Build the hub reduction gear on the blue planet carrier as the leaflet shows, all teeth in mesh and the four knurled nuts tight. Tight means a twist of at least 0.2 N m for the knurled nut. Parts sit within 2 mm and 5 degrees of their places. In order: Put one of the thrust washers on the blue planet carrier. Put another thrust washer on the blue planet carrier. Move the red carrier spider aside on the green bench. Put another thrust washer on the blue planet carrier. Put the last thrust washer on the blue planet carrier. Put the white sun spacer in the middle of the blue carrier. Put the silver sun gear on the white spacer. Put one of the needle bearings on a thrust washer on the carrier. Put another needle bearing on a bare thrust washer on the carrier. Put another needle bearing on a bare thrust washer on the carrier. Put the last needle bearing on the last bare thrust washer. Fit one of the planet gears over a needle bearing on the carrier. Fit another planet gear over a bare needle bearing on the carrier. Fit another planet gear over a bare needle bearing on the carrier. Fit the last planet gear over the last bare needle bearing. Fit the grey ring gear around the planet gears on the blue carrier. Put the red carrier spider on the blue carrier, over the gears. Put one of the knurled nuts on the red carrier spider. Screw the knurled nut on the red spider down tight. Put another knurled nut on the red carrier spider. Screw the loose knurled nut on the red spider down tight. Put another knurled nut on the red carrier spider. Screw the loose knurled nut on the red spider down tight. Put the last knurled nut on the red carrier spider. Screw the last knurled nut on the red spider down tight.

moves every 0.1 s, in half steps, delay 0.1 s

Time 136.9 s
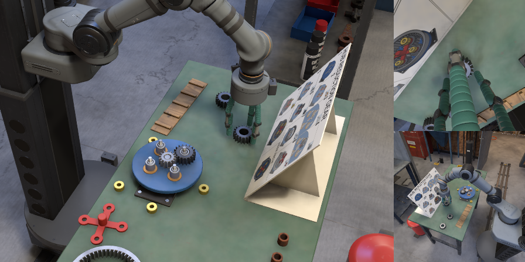C544 R547780538500600500456500410069e498673550

hold
R500498500500500500476
hold
hold
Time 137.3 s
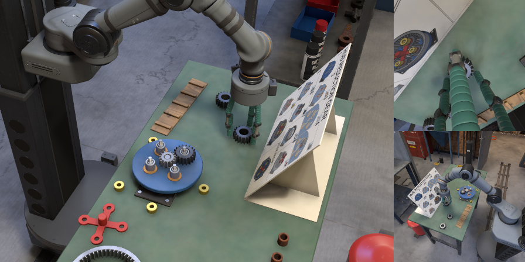C544 R547780538501600500456501410065e499673550

hold
hold
hold
hold
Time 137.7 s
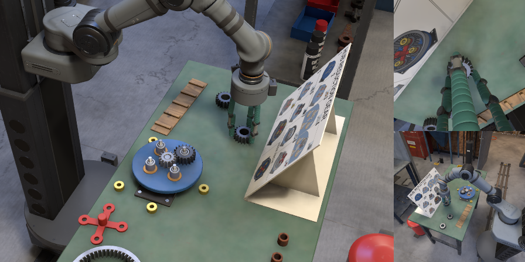C544 R547780538501600500456501410055e499673550

hold
R500496500
R500478500
R494454498500498500500
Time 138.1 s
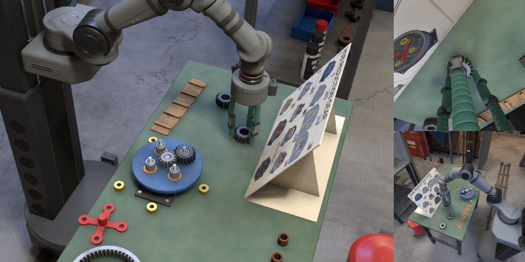C544 R547778538501600500456501410054e498673551

R470436483500494500500
R447430467500488500500
R429440453500484500500
R421454446500484502500
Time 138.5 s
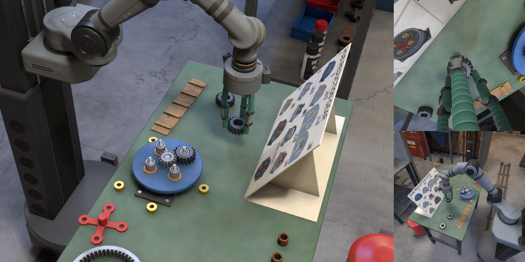C544 R537765532501600500463500407054e486663548

R417466444500482502500
R415474446500482502500
R411476448500482502500e429480473
R411476448500482502500
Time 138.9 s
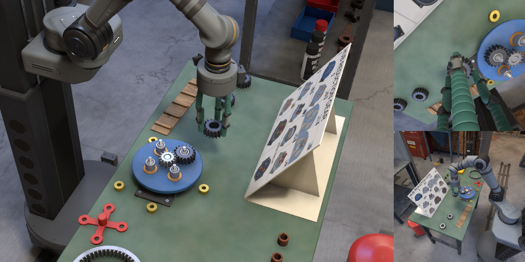C544 R521759521501600500475500403054e475658544

R411478448500482502500
R413480448502484502500
R413482446500484502500
R413488442500482502500
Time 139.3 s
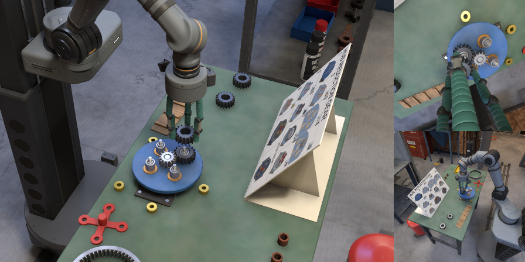C544 R502755510501600500488500401054e459654539

R415502442500482502500
R423520447500484502500
R447534461500486500500
R470540481500490500500
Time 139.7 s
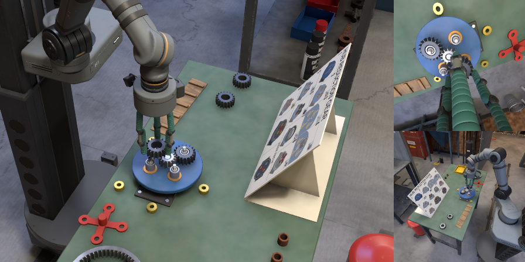C544 R485757498500600500501500400054e449653534

R488526494498494502500
hold
hold
hold
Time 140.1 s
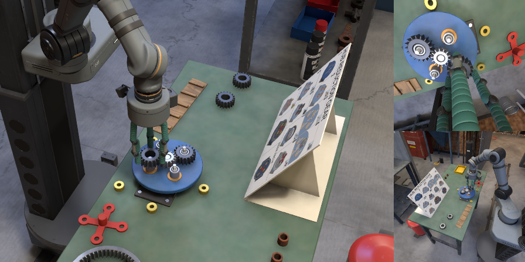C544 R483762496500600500505500400054e448655531

R500508500
R500518500
R498522502
R498522502500502498500
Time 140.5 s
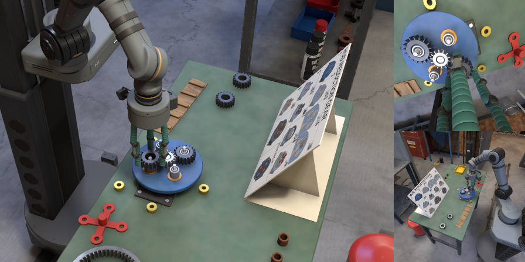C544 R482765496500600500505500400054e449656530

R500520500
R500516500
hold
hold
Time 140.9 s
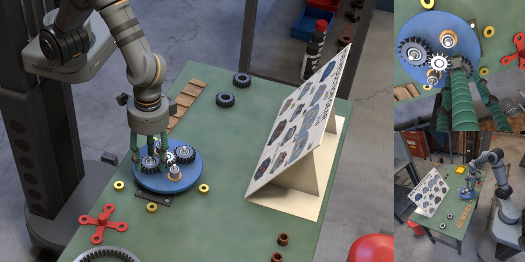C544 R482769496500600500504500400054e450657529

hold
R500498500
R500500500500500500515
R500500500500500500506
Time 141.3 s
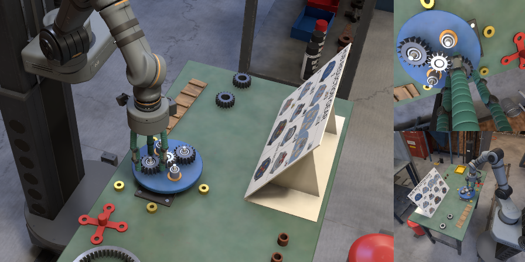C544 R482769496501600500504500400056e450657528

hold
hold
R500498500
R500478500
R500452502
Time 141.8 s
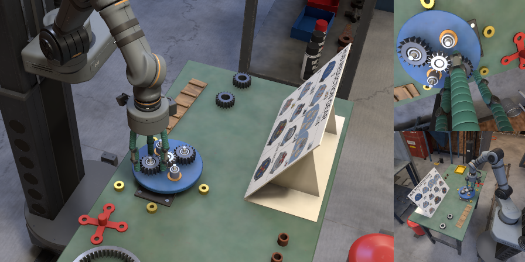C544 R482768496501600500504500400061e450657529

R504426508500498502500
R510416518500496502519
R527448545500496500500
R545490573502496500500
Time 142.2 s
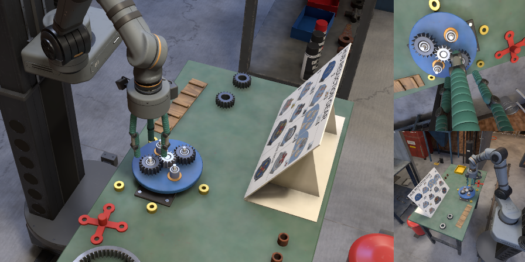C544 R484753499501600499505499400063e446651537

R556516589502494502500
R558520589500492502500
R556518589500494500500
R554518589500494498500
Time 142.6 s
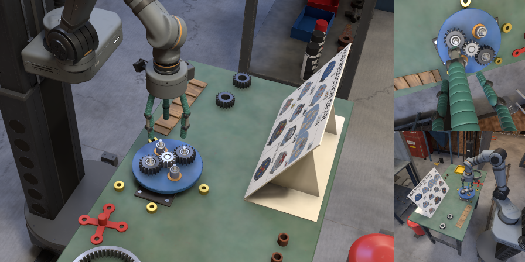C544 R494755515500600499509499400080e451651543

R554518591502494498500
R554520591502494500500
R554518589502494500500
R554516587500494500500e543510531
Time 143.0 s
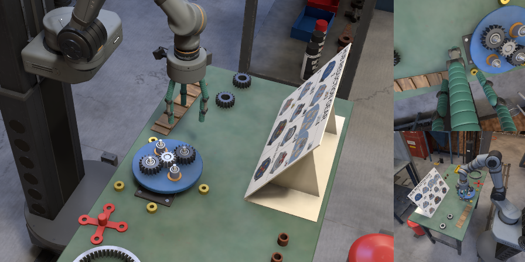C544 R506759535500600500514499401080e460651551

R552516587500494498500
R550520585502494498500
R554524587502494500500
R556526589502492500500
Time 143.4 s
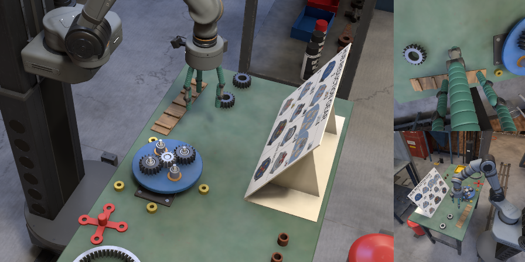C544 R519764556500600500518500402080e474654561

R556522589500492498500
R552516583500494498500
R545514571502496498500
R535512551502496498500
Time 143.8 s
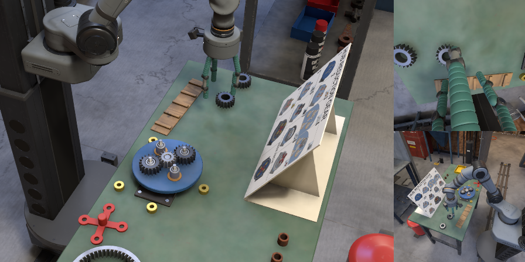C544 R530768575500600499523500403080e485658571

R519508526
hold
hold
hold
